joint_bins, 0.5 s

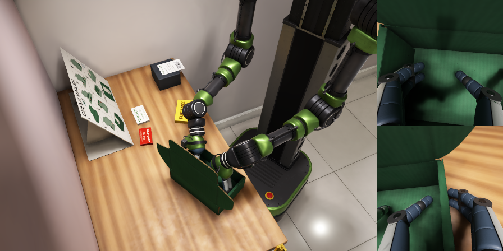R joints -6 -6 94 49 -50 60, 580 -117 26, 73 -1 -68, -2 -100 -1, 29, tips 0 -23 145, 12 23 146, -12 23 146. L joints -17 5 90 32 -65 91, 573 39 22, 44 5 -90, -1 -100 -6, 59, tips 0 39 145, 12 -38 147, -12 -37 147. Torso joints 659. Base. Camera 1060 364 1158, -46 -41 -79, -66 75 -1

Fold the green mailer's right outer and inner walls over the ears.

128 129 125 129 129 126 55 128 129 128 128 127 128 128 128 128 128 128 128 128 128 128 124 128 128 128 128 128 128 128 127 127 127 128 128 128
